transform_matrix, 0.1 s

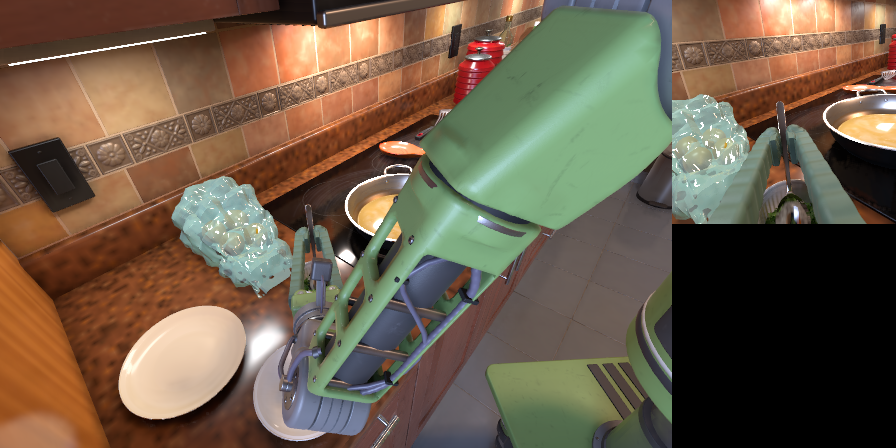R 719 -263 95, 10 -98 -17, -99 -11 0, 7. Camera 655 211 489, 3 -80 -61, -100 2 -7
matrix: 0.020 -0.994 0.105 0.719 -0.167 -0.107 -0.980 -0.263 0.986 0.002 -0.168 0.095; gripper: 0.007

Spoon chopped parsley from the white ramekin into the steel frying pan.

matrix: 0.028 -0.994 0.103 0.720 -0.277 -0.106 -0.955 -0.266 0.960 -0.002 -0.279 0.090; gripper: 0.000
